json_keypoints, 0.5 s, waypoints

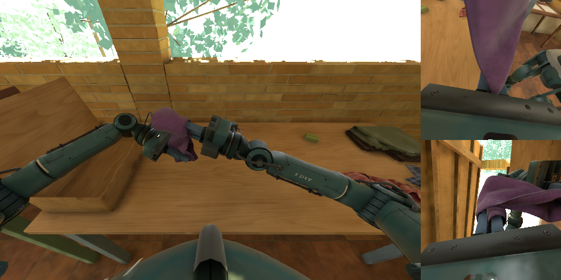R 408 80 392, 25 94 24, 25 18 -95, 4. L 432 80 253, -23 -87 -44, -97 26 0, 6. Base. Head 0 40. Camera 114 0 591, 77 0 -64, 0 -100 0
{"right": {"points": [378.3, -32.4, 362.5, 405.1, 77.9, 403.3, 411.2, 82.3, 380.2]}, "left": {"points": [459.4, 183.9, 305.7, 418.9, 83.2, 252.9, 444.1, 76.4, 252.9]}, "base": [0.0, 0.0, 0.000], "head": [0.001, 0.697]}

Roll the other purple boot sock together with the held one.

{"right": {"points": [378.8, -32.5, 363.2, 401.4, 80.3, 398.8, 416.6, 79.6, 385.4]}, "left": {"points": [459.4, 186.2, 318.8, 418.2, 85.6, 266.1, 444.7, 78.5, 266.1]}, "base": [-0.1, 0.1, 0.000]}
